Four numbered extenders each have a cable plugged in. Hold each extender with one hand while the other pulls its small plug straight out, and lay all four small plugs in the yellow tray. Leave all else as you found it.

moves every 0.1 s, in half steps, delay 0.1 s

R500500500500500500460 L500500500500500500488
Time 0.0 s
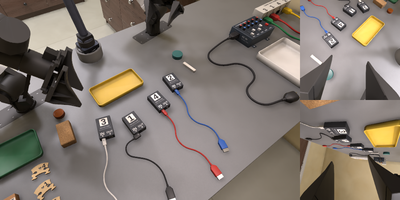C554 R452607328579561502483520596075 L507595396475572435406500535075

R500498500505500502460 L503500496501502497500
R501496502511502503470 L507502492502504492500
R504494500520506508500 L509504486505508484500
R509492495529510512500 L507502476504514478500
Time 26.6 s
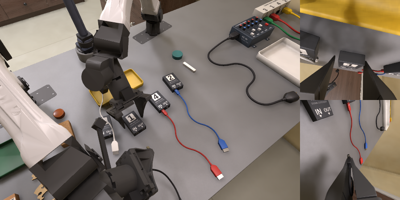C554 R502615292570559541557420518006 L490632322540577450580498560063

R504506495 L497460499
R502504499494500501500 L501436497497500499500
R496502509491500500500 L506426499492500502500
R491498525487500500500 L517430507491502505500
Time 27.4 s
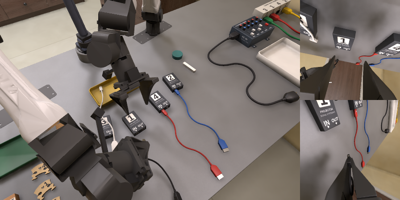C554 R498616301568566532559425530006 L498620330538576448581501559063

R448494611466498509500 L567508591503502501500
R442500612465498512500 L561508585503500501500
R439502612465500512500 L547506563
R439500614464500513500 L532504542501498502500
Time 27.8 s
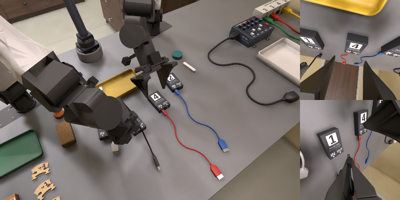C554 R487615326562577514563440550006 L511622348538577449580499559063

R444498607464500510500 L515502519
R451500603465498507500 L506500511
R462510595472494503500 L501498506500500500500
R473522585479492500500
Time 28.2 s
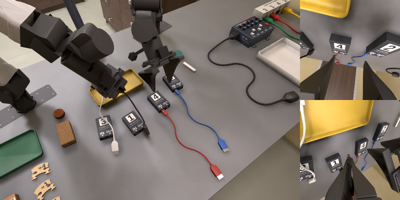C554 R479614344559580499564454562006 L513623350538578450580500560063

R479536568488490499500
R484542547494490501500
R487540527496494502500
R488538511498498505500 L501498502
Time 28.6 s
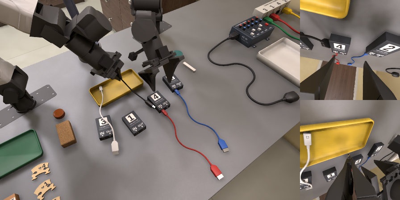C554 R475620357559580497559459570006 L513623350538578450580499560063

R491528500
R496516500
hold
hold
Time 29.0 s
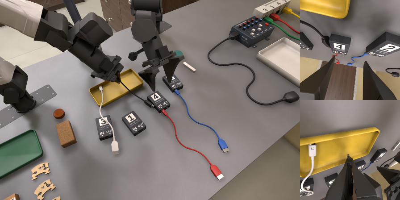C554 R474624357558582497559461570006 L513623350538578450580499560063

R494506494498514501500
R492506489498526501500
R492502489498536501500
R495498491500538500500
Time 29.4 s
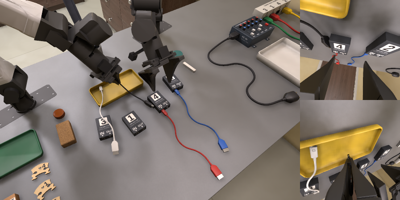C554 R473625356556582488569462561006 L513623350538578450580499560063

R497500495501536497500
R502506499500532496500
R506514503500520496500
R503526505
